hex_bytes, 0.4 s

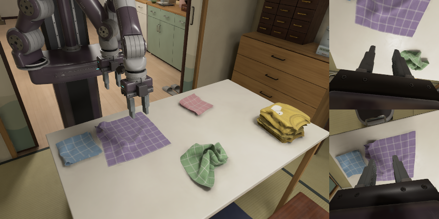R -200 439 834, -1 100 0, 84 1 54, 39. L -72 440 638, 5 100 -8, 84 0 54, 41. Base. Camera 1420, 2 56 83, 100 -4 0

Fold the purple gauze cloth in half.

7FE7FE9D68008008009528327F69D9800800800907800800800
